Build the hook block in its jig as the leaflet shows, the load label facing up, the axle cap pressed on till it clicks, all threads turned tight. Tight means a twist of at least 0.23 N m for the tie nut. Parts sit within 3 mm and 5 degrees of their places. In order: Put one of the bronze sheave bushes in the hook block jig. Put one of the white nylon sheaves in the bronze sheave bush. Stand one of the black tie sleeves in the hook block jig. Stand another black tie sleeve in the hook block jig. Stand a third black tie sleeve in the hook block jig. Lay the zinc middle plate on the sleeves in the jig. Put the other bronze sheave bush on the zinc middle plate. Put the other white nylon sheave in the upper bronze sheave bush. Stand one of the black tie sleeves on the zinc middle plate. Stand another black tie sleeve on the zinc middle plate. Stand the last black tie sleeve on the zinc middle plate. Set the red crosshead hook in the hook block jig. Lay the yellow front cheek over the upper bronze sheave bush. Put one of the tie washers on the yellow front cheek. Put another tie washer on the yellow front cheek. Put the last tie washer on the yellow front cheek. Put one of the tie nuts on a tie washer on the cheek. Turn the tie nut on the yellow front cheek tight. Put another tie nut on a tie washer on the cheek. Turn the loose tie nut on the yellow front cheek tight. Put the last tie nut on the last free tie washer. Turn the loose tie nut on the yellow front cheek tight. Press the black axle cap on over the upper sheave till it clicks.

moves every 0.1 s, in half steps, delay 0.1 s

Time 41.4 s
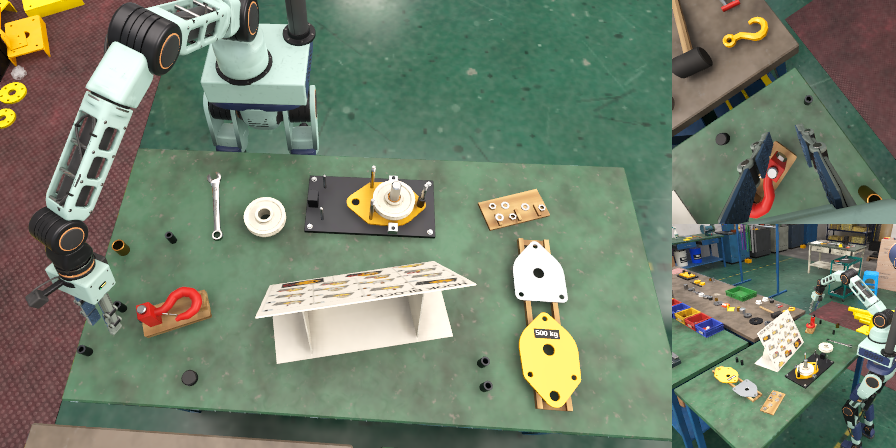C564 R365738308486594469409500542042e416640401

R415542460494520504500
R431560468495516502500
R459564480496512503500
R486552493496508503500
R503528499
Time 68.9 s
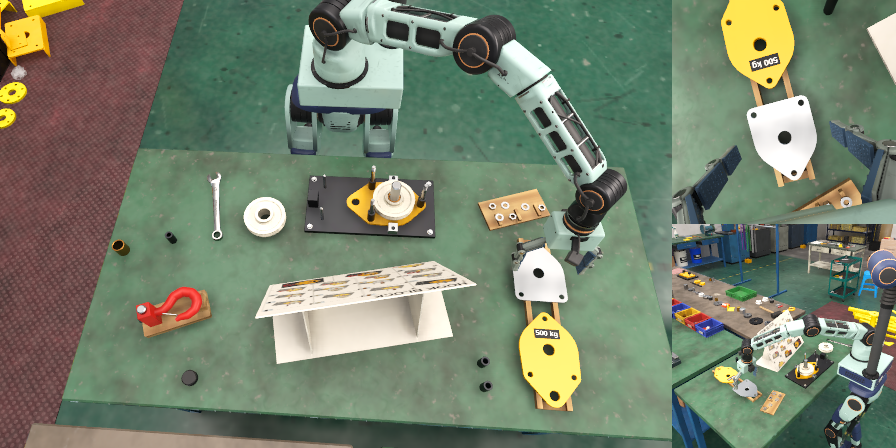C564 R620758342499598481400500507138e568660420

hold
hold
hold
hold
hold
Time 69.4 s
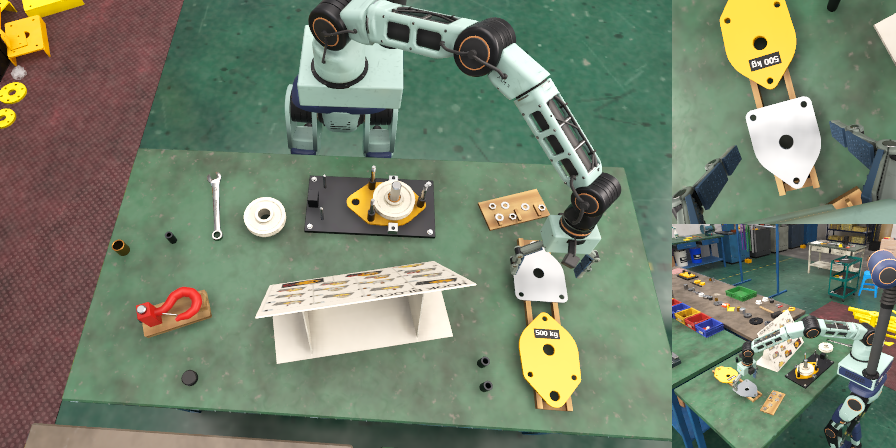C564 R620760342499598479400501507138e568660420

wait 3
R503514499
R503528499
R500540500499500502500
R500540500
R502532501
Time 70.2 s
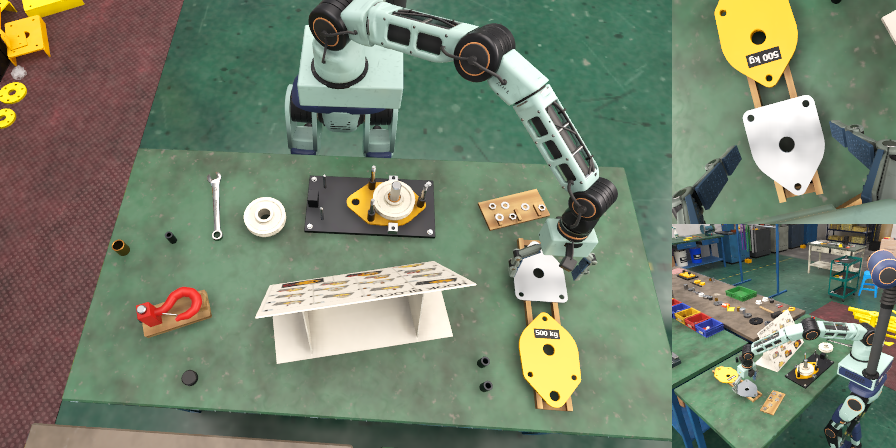C564 R620766342499598479400500507138e570665419

R500522500
R500512500
hold
R500500500
R500498500500500500476
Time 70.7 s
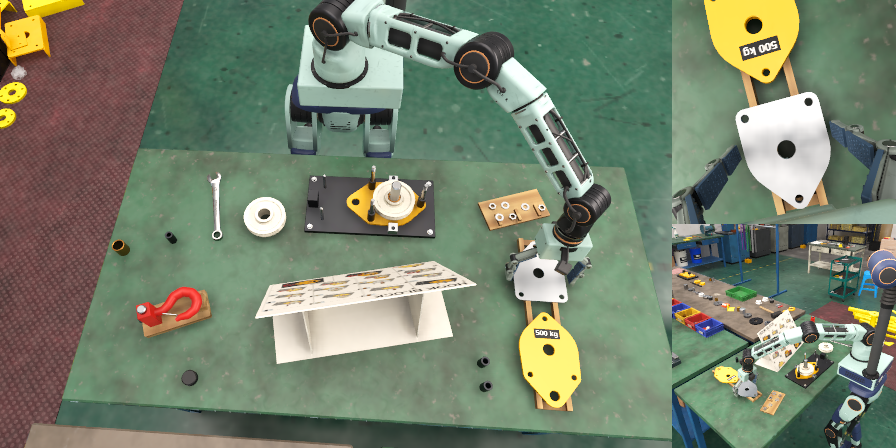C564 R621771342499598479400500507138e570667419

hold
R500500500
hold
hold
hold
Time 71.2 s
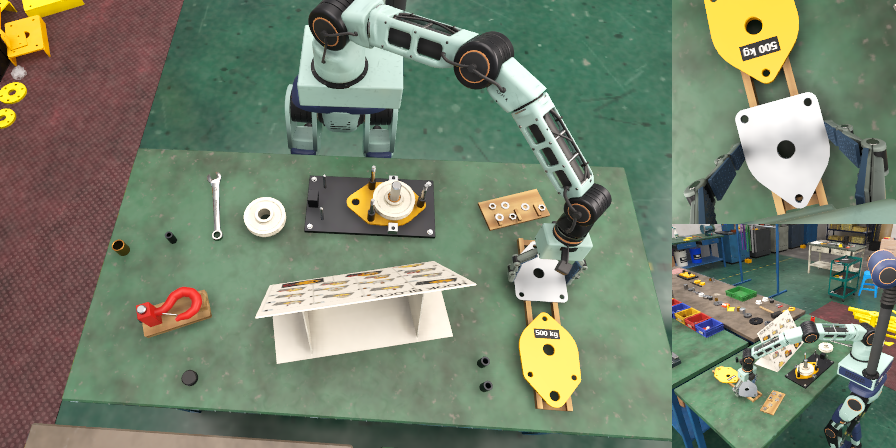C564 R620770342499598479400500507124e570667419

hold
hold
R500498500
R500486500
R500470500
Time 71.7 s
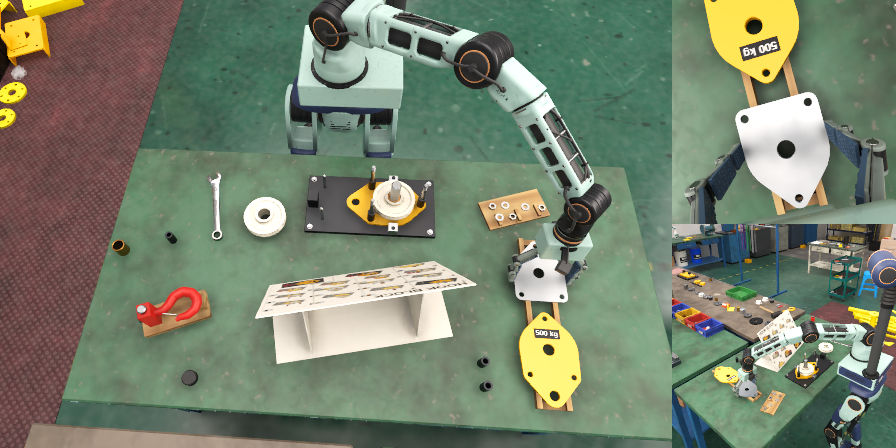C564 R620770342498598479400500507123e570667419

R501458498
R500460500
R500476500
hold
R500496500
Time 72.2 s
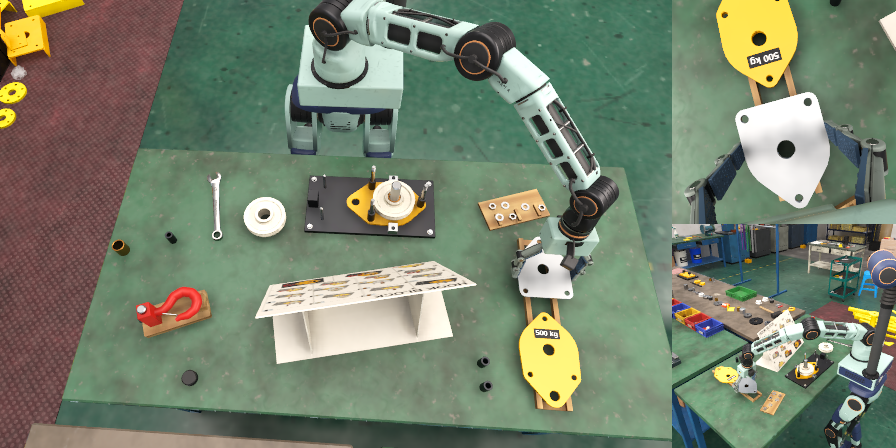C564 R620763342499598479400500507123e569662420

hold
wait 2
R478486514500508500500
R451476527500518500500
R429464541500530500500
R419460547502540501500
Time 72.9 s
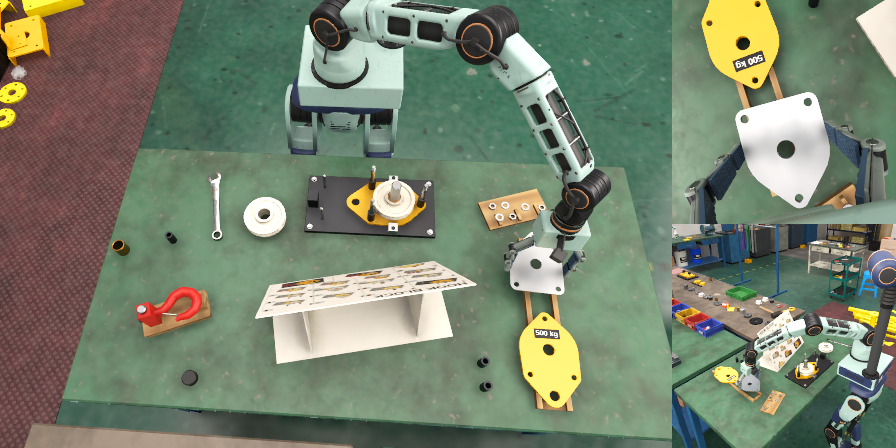C564 R614760346497598479401501516123e569655423

R415460550502548501500
R413460551502556501500
R414462547504558502500
R418464544503558504500e492460543
R421464544501558503500e494464544
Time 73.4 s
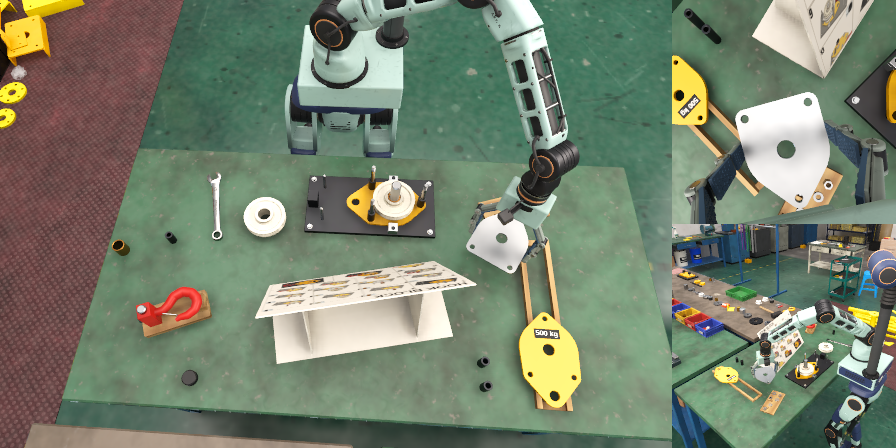C564 R589749360487598484424501565123e564633438

R422462546501560503500
R419462547502560501500
R417464546502560501500
R417464546502556501500
R416462548501554503500
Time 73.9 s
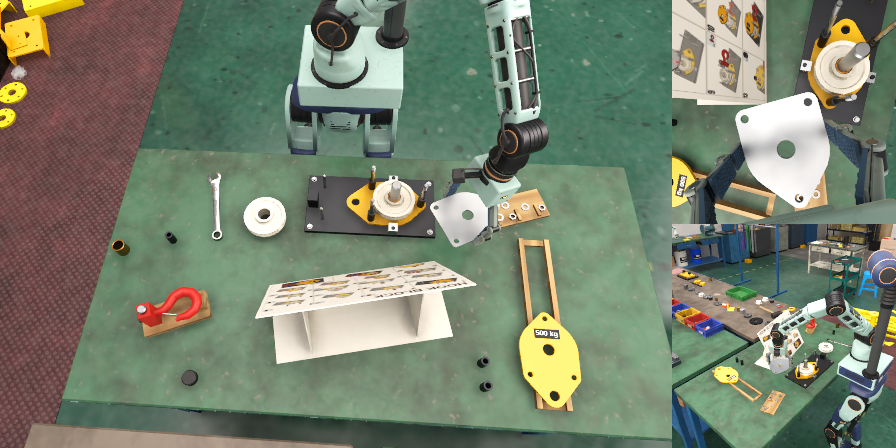C564 R569741372482598492465501594123e560624446

R415464550501550503500
R419470547502542501500
R437486534502530501500
R462502519501518503500
R485506508501508503500
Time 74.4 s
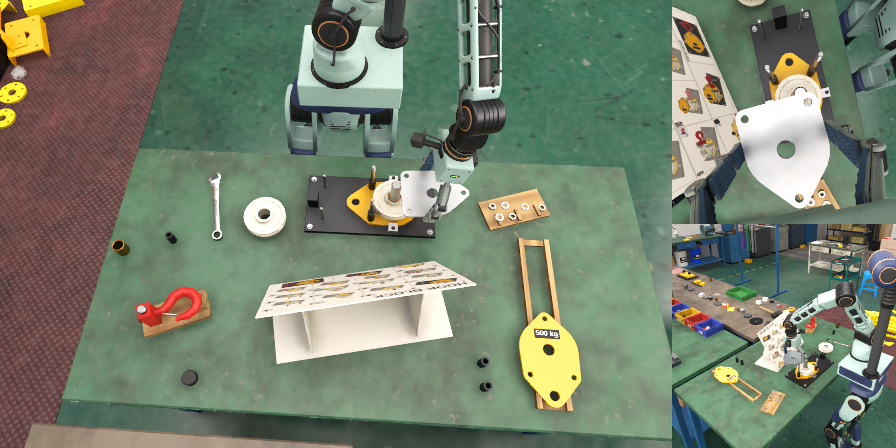C564 R549735383481598500503501600123e551614453

R496500503
hold
hold
R480502513
R458506526
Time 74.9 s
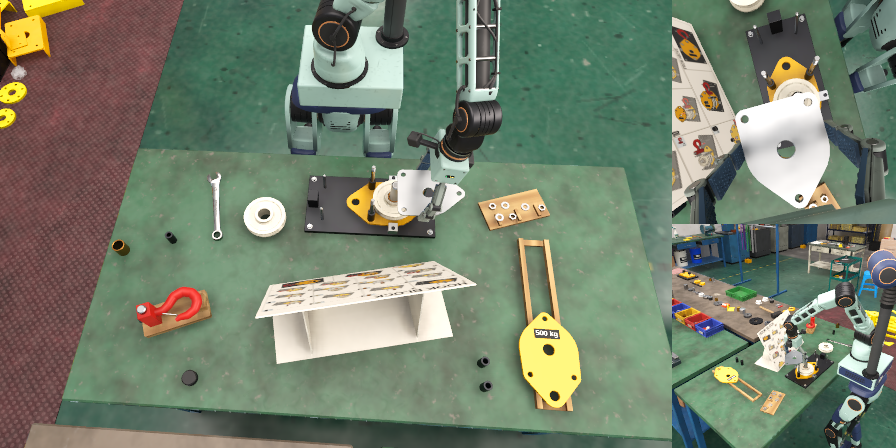C564 R546736385480598501505500600123e551613454

R439510539500502500500
R432510543
R443510534
R459506524
R480500513
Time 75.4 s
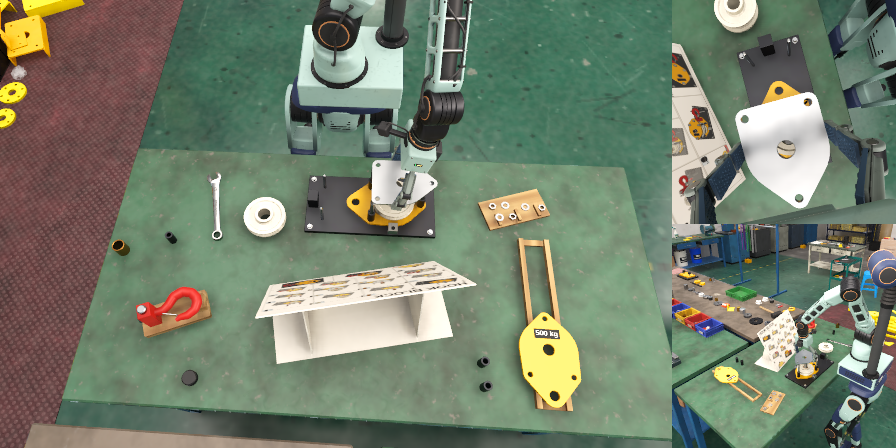C564 R531739394480598500506501600123e543608456

hold
R500498500
hold
R500500500
R500510500501502498500
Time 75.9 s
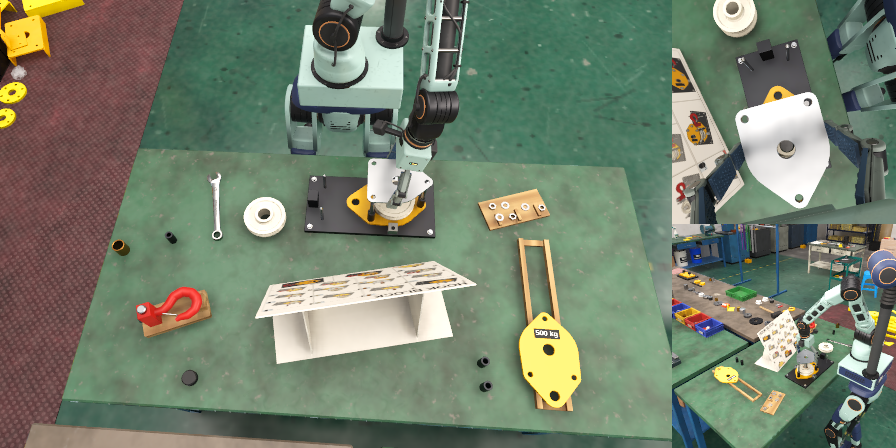C564 R531739394479598501506500600123e543608456

R500520500
R501522498
R500518500
R500518500
R500522500
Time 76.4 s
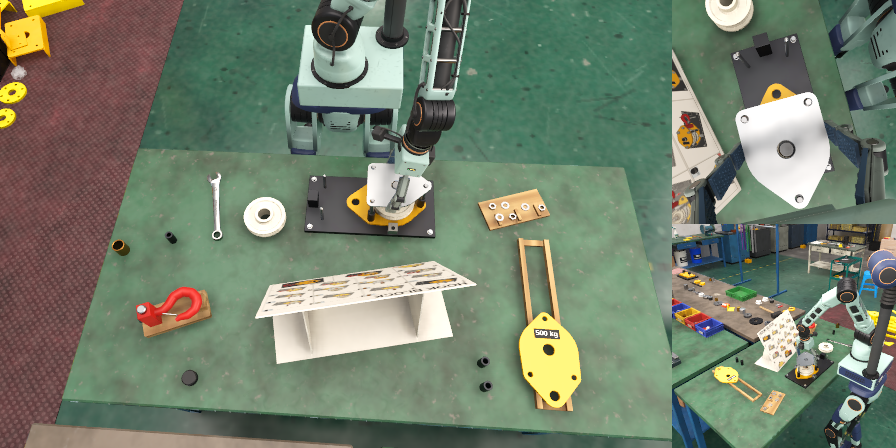C564 R531746394480598501507500600123e546611452

R500526500
R500532500
R500534500
R500534500
R500530500
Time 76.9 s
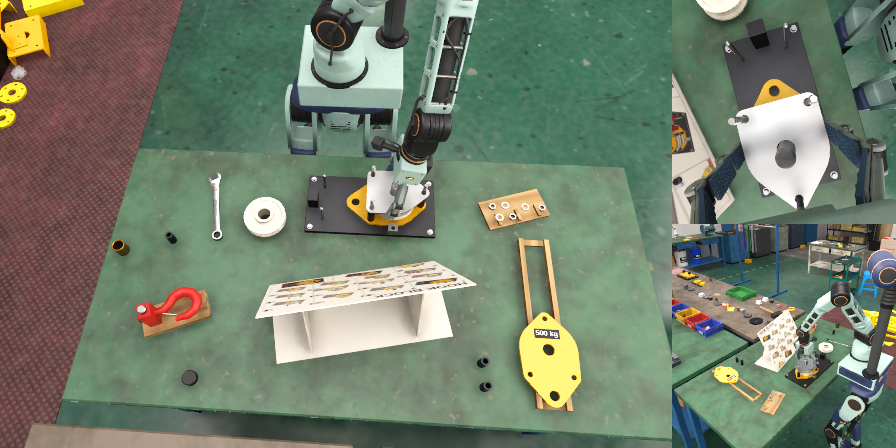C564 R531754394480598502507500600123e550615447

R500524500
R500512500
hold
hold
R500504500501500498510
hold
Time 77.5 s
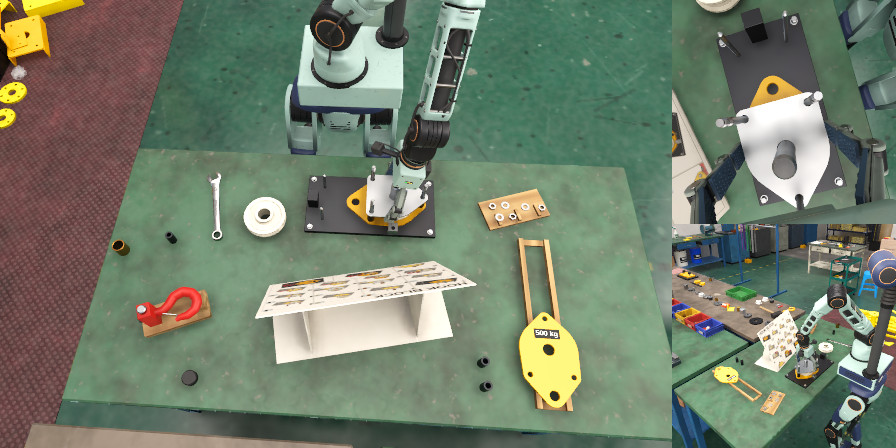C564 R531758394480598501507500600123e552618444

hold
hold
R500494500
R500470500
R500442500
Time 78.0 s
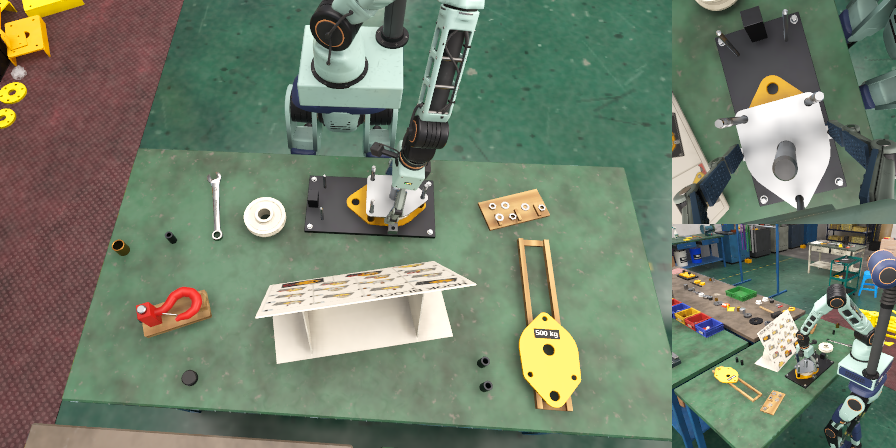C564 R531759394480598501507500600133e552618443

R500418500e470460557
R498406499
R481408493
R459420484501498503500
R431452477501496503500
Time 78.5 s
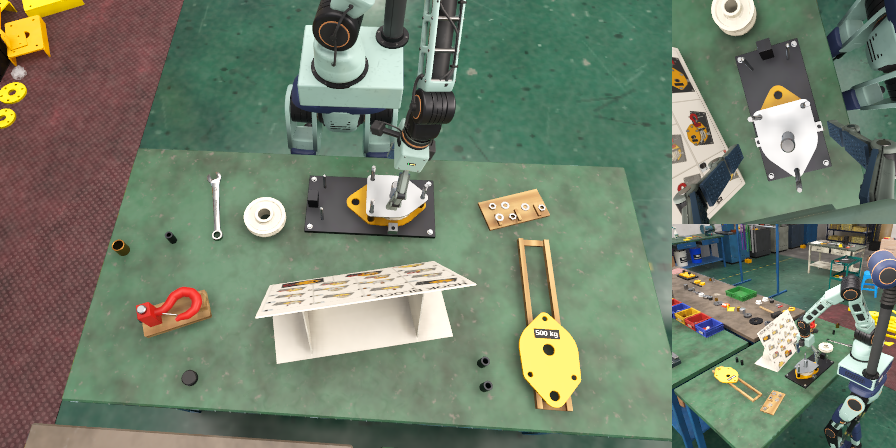C564 R529737394481598501506500600133e541607457

R410480469502494501460
R400498464500494500460
R400504464499492502460
R400506467499492502460
R400508464499492502460
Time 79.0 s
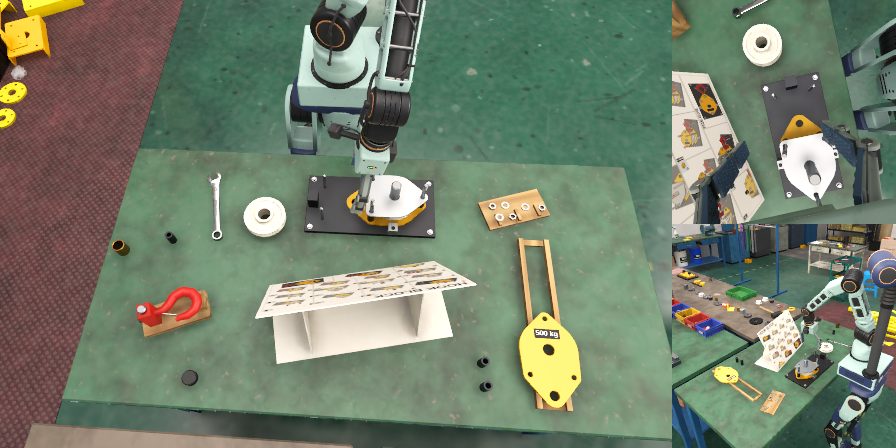C564 R505731386481598500501500600111e530603451

R400508464499492502460
R401508465499492502473
R401508469499490502500
R399508470499490502500
R398508472497490501500
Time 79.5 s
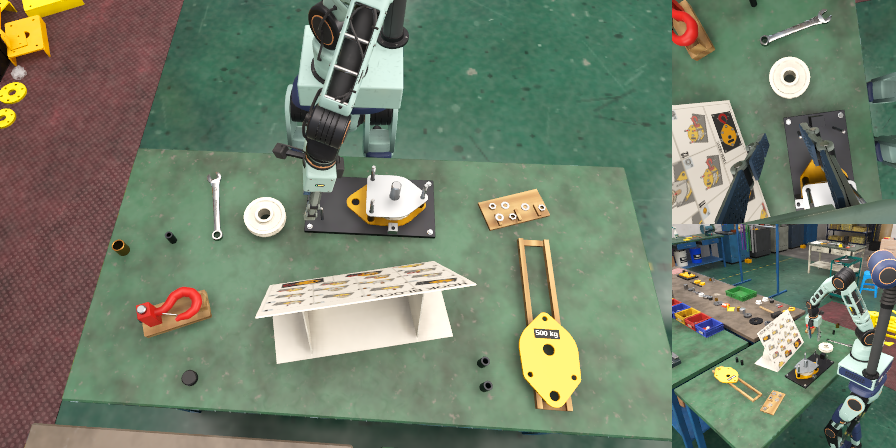C564 R477733377480598499492499600056e522606436

R400506473497490501500
R396506476497490501500
R395508478499490502500
R396508480499490502500
R395508482499490502500
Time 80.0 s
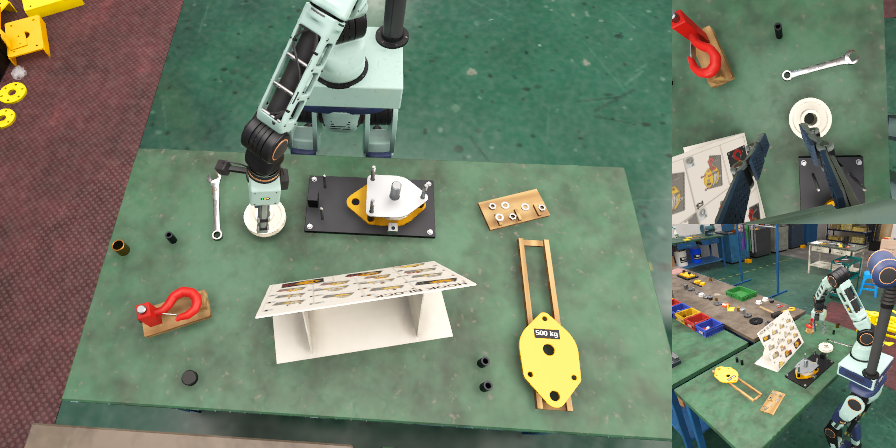C564 R449735371480598497483500599056e508610423

R395508486497490501500
R394508488497490501500
R393506490497490501500
R395506491497490501500e434530476
R395508495499490502500
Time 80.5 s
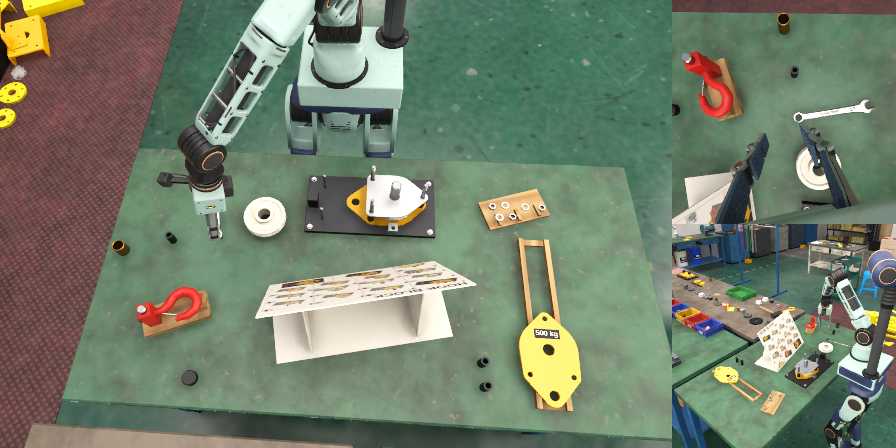C564 R417738367481598494473500596056e486618413

R394508497499492502500
R394508499498492499500
R391508500497492501500
R395508500499492502500
R396508498499492502500
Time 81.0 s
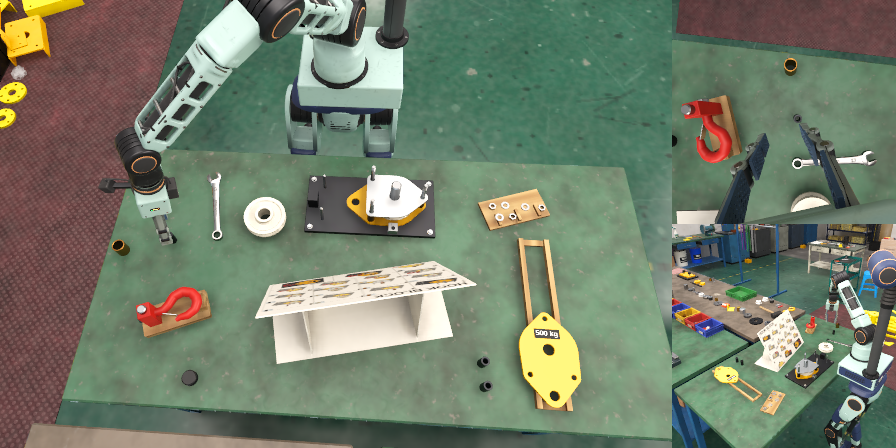C564 R390740367481598493465500594056e469627410

R394512499497492501500
R393518501497494501500
R400532500499494502500
R416544499499494502500
R447550499
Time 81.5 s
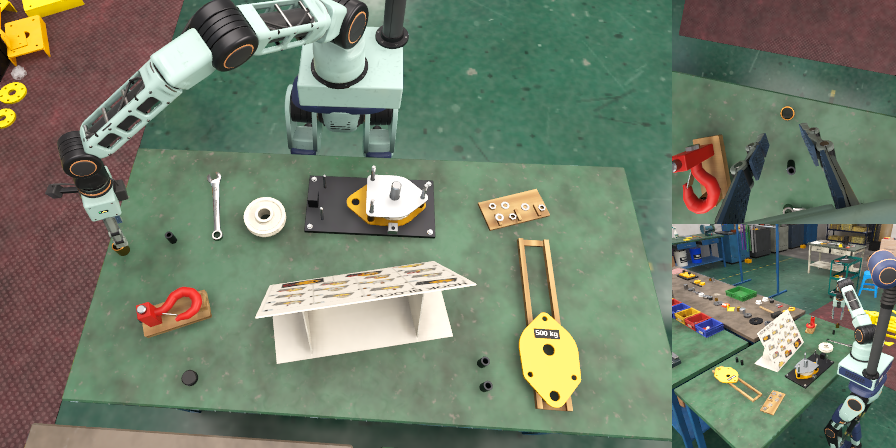C564 R362744368482598492459500591056e448644411

R480546499
R499528497
hold
R500500500
hold
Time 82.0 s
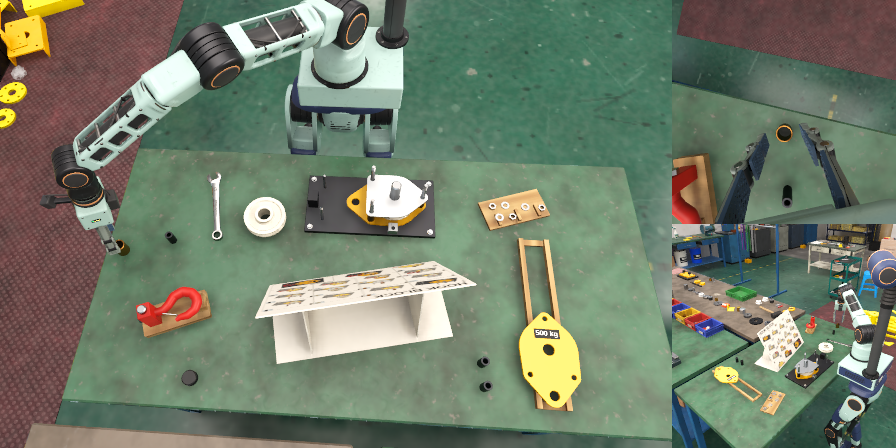C564 R355754368482598491458500591056e441653411

R501502498
R501516498
R503532499
R501542498499500502500
R501544498
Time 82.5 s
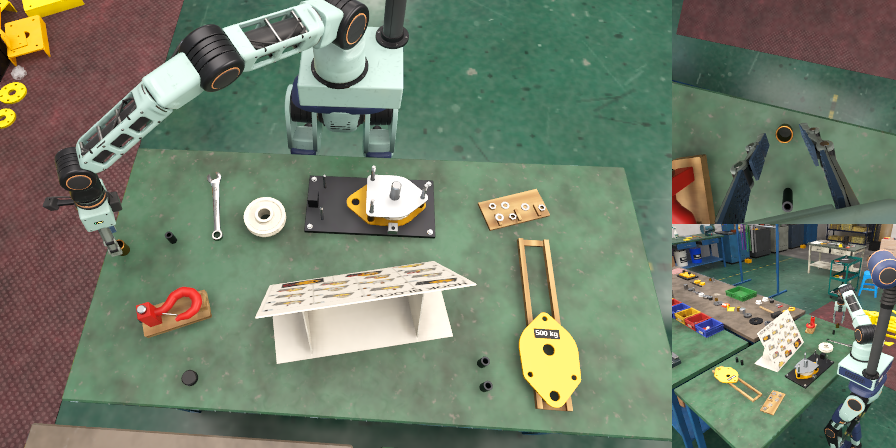C564 R355757367482598491458500591056e441655411

R502538501
R500526500
R500514500
hold
hold
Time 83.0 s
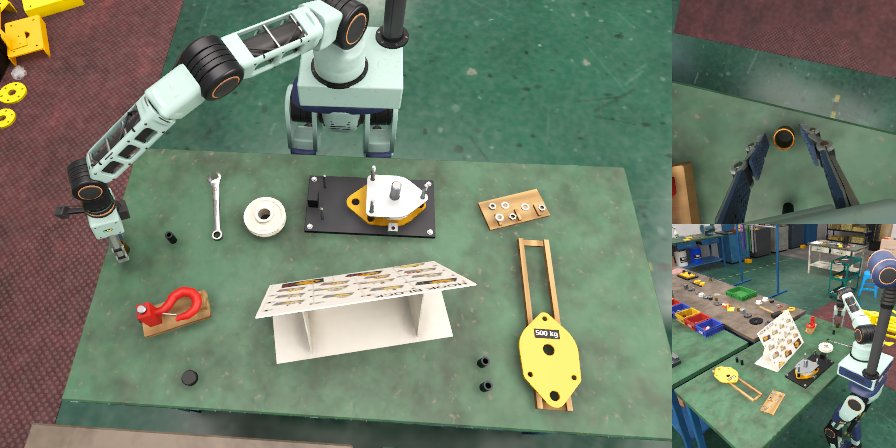C564 R355766367481598491458500591056e440659410

R500500500500500500470
hold
hold
hold
hold
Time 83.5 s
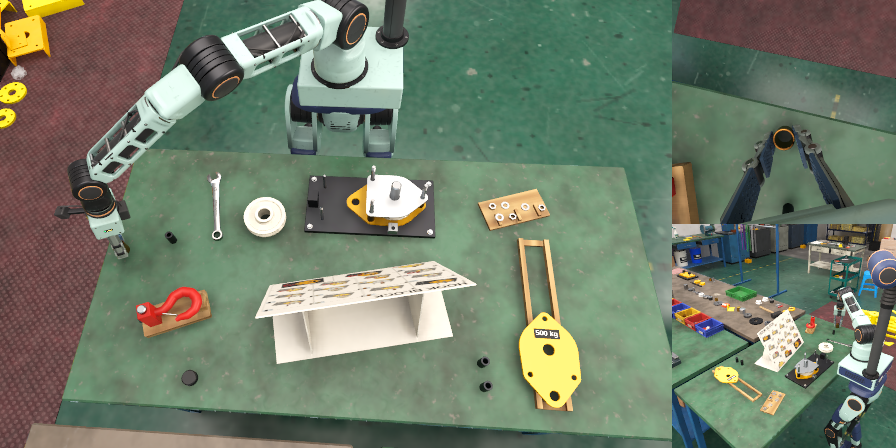C564 R355766367481598491458500591032e440659410

hold
R500496500
R500482500
R500468500
R500464500
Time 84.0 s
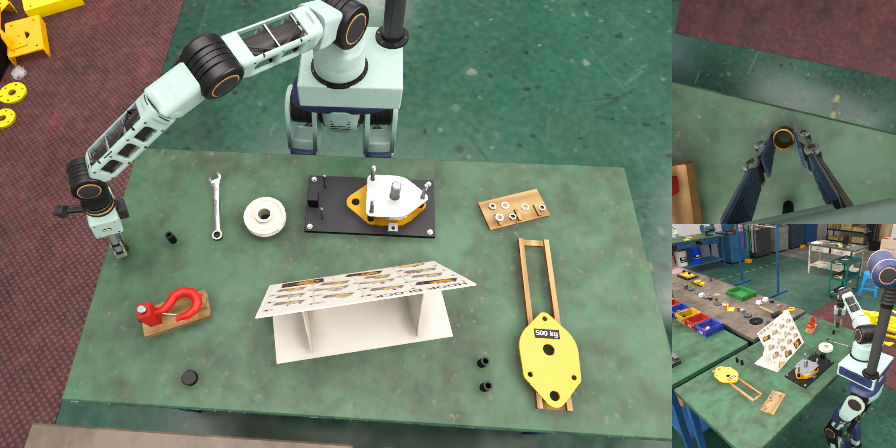C564 R355763367481598490458501591031e440658410

R500470500
R500482500
hold
hold
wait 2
Re488492514
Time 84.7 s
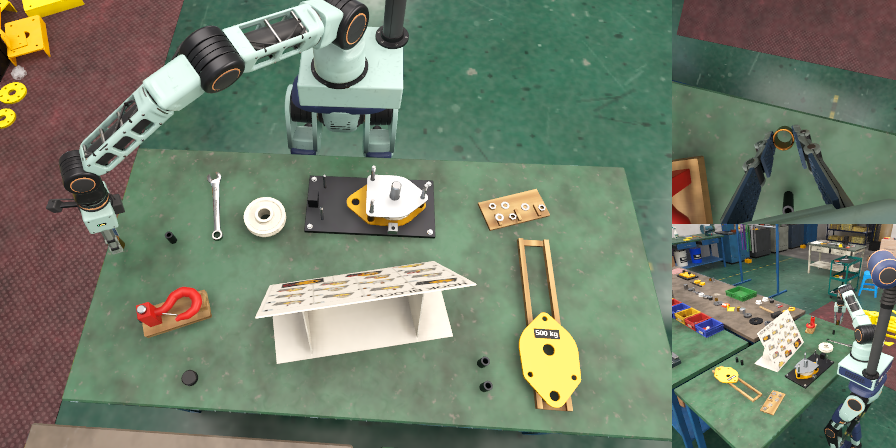C564 R355758367481598491458500591031e441655410

R500500500500498500500e480490523
R500498500e481490524
R521494499e495474520
R549488500
R578482500
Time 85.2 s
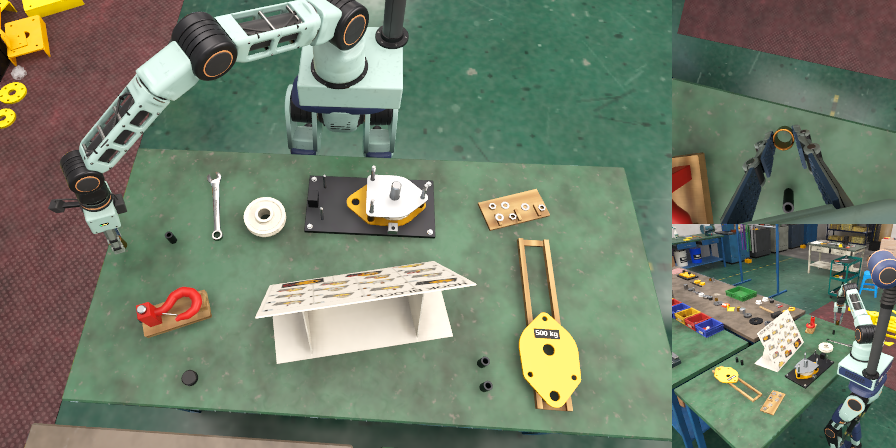C564 R358758367481598490457500590031e438651415

R598478501
R606478503501500498500
R610478503
R607478504
R609478505
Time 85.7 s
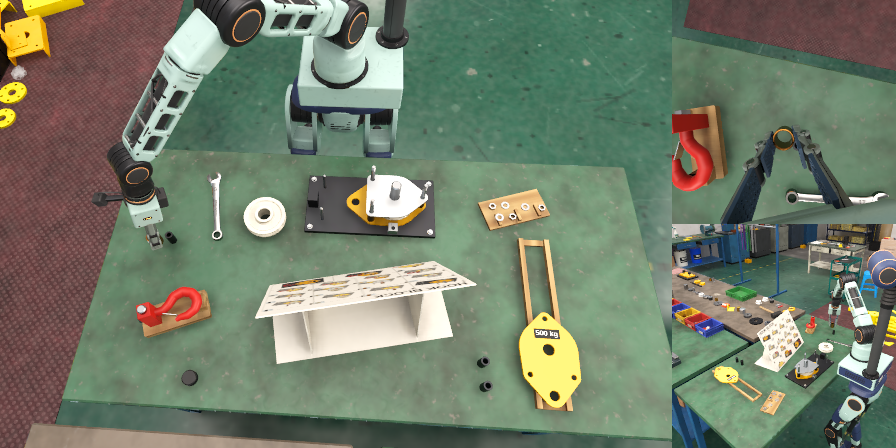C564 R388752367480598490457501590031e458629416

R607476504
R606478503501498498500
R606478503
R606478503
R607478504
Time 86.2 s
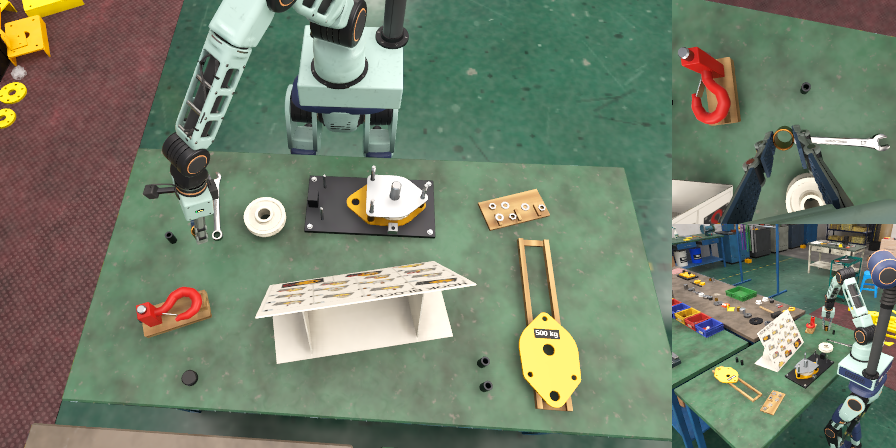C564 R414746368481598489456501590031e473618418

R607478504503500499500
R606478503
R606478505
R606478507
R607478508501498498500
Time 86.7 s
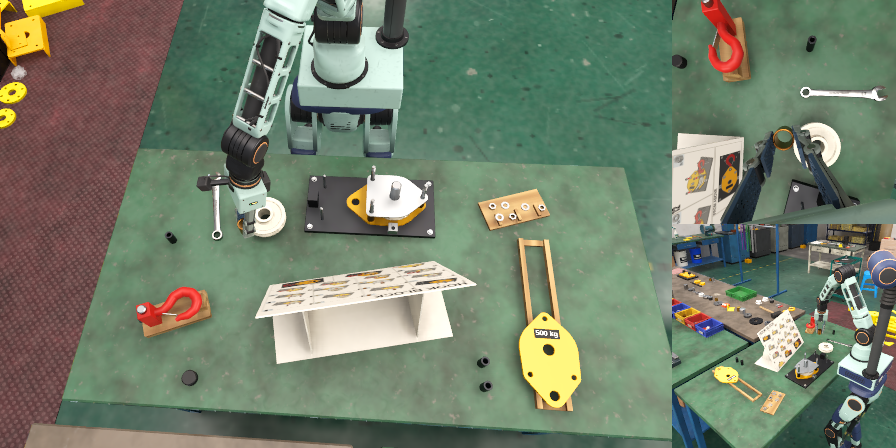C564 R444740368481598490457501590031e492609425

R606478507
R607478510
R606478512
R605478514
R606478516
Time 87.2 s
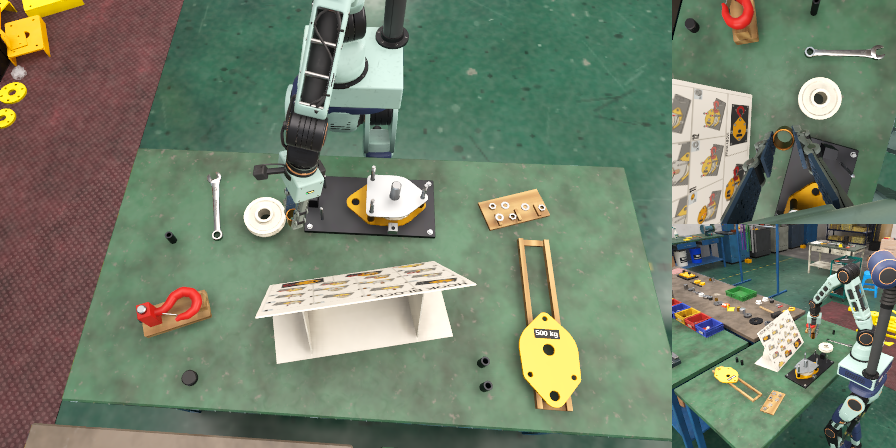C564 R476733371481598490456501590031e508602438

R604478520
R602478523
R602478528501498498500
R599480535
R598480541
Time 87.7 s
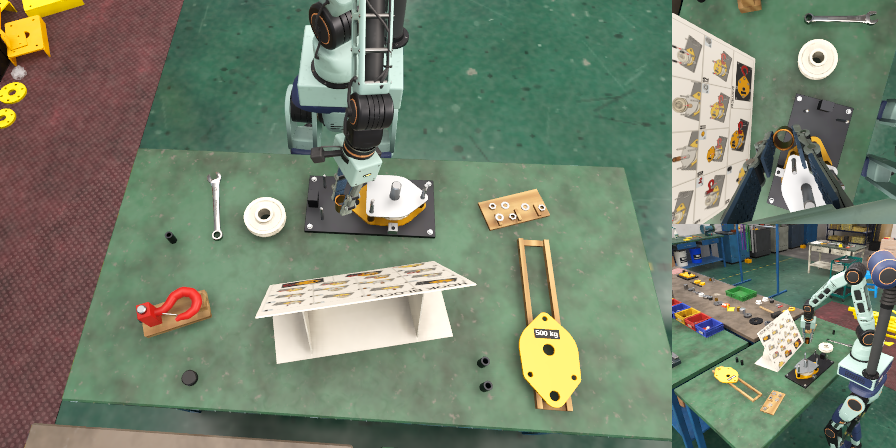C564 R505727378481598490455501589031e512599450

R592480548
R591484556
R587496558
R585512558
R561528539
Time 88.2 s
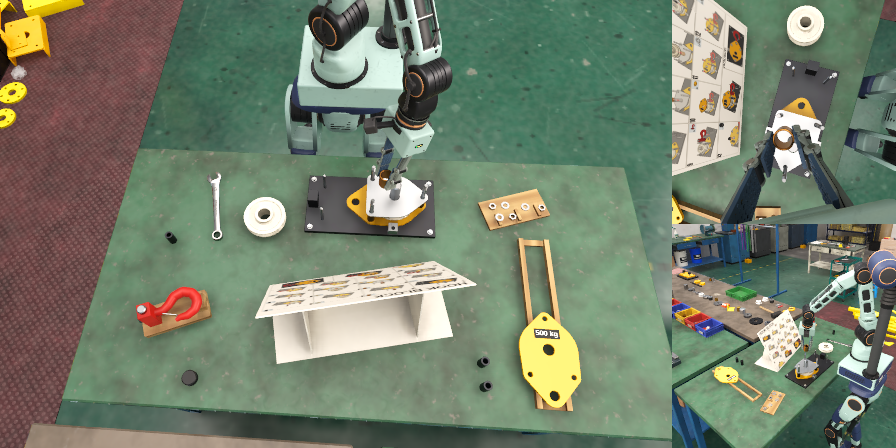C564 R530725392482598489455501589031e513597458

R531542519
R506538505
hold
R500502500
hold
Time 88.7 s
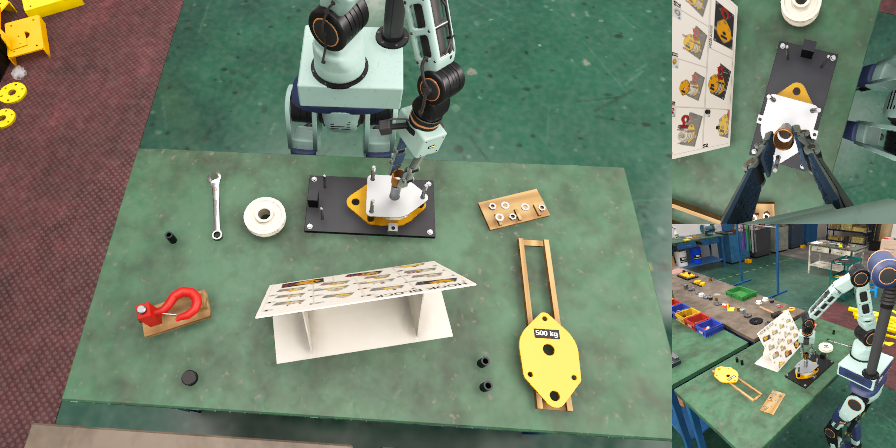C564 R534732395482598490455501589031e518599455

hold
hold
R498512499
R498524499
R500524500501498503500
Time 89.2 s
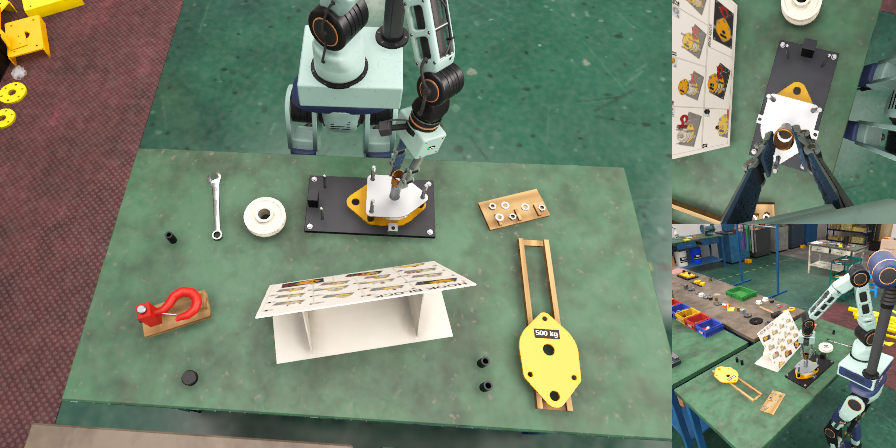C564 R534734395482598490455501589031e519599454

R500520500
R499526502500500500500
R500536500
R500542500
R502544501
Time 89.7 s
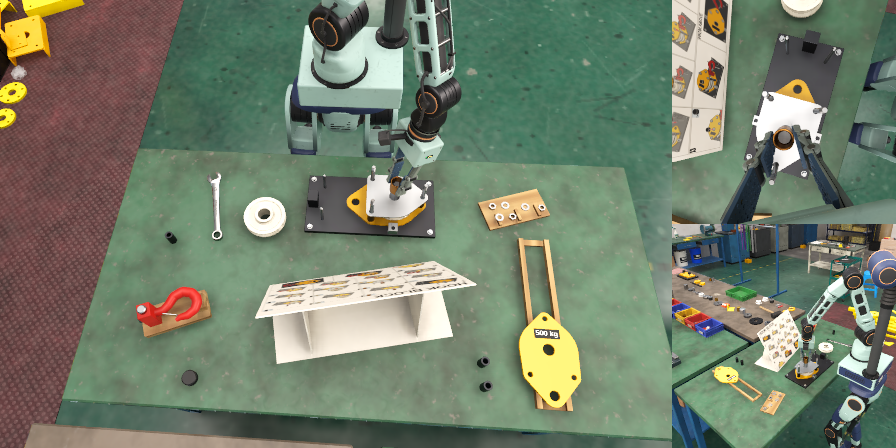C564 R534742395481598491455500589031e525602449

R500538500
R500526500
R500514500
hold
hold
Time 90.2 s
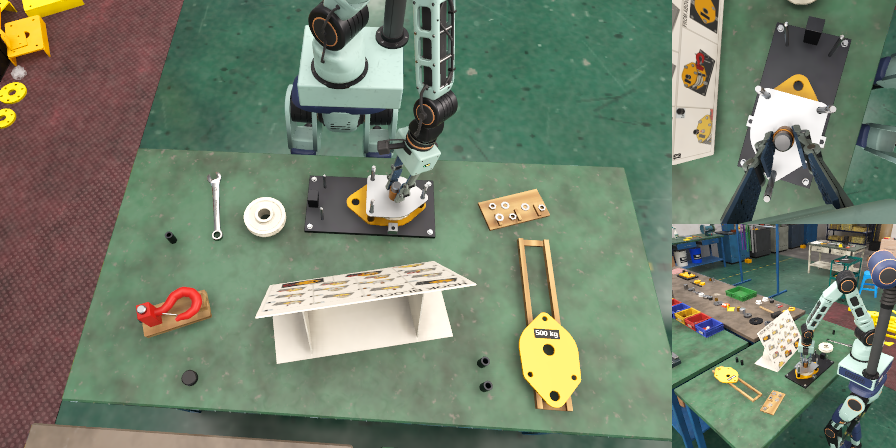C564 R534749395481598490455500589031e531606444

R500502500500500500510
hold
hold
hold
R500484500
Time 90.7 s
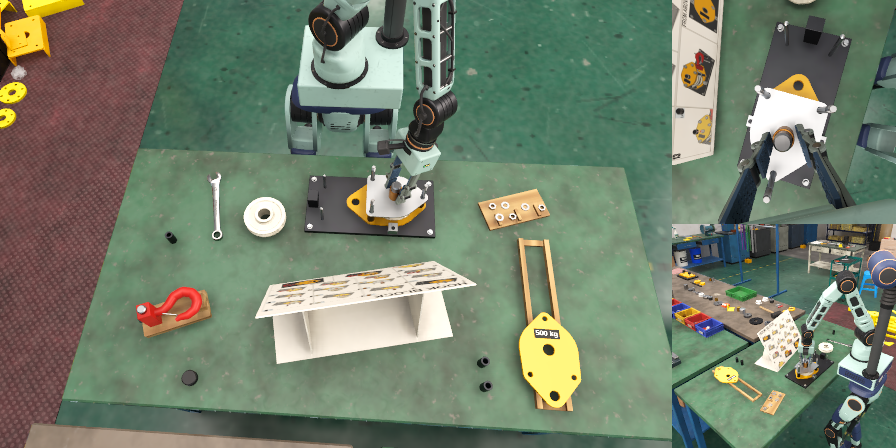C564 R534750395481598490455500589041e531606444

R501456498
R491434496
R475422488501500498500
R451438478502500496500
R424466465504502497500
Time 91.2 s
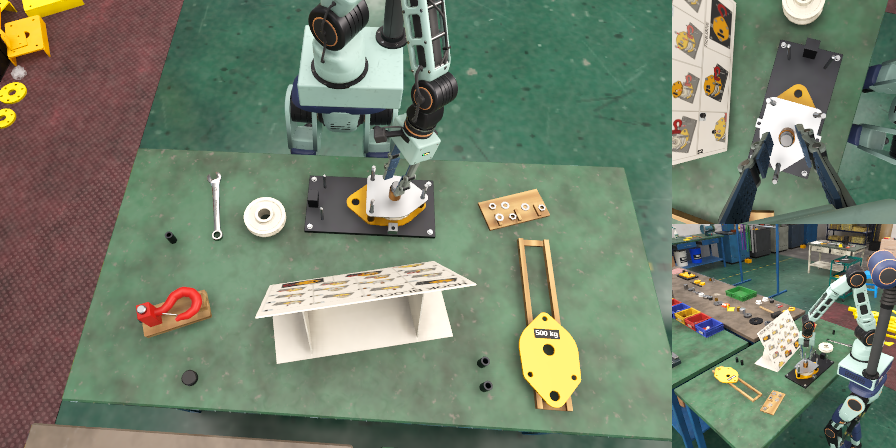C564 R529734392483598490455501589041e518599453

R407492459504502497540
R405506458503502495540
R403510461503502495540
R403512466503500495540
R401512474503500495540
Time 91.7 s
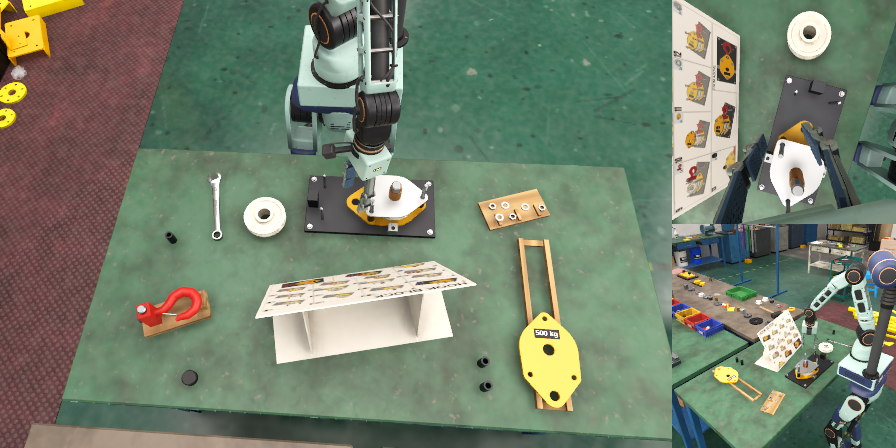C564 R505734382488599494456500590070e512600448

R397514483503502495540
R394512493503502495540
R394512502503502495527
R396512512503502495500
R398514517502500496500
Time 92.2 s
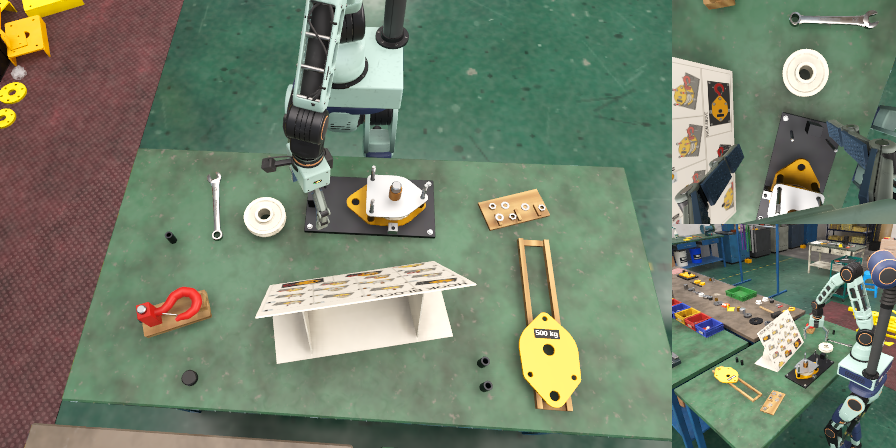C564 R476737380494600497457501590132e503602438

R401520520502500496500
R402530523502502496500
R414546520502502496500
R435568515502502496500
R462572508
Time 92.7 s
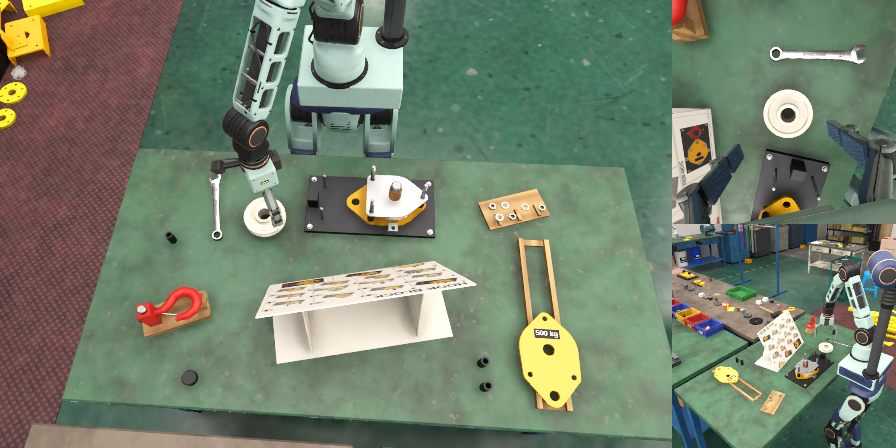C564 R451747386499600499458501591132e489606430

R484562505500500500500
R497538501500500500500
R500516500
hold
hold
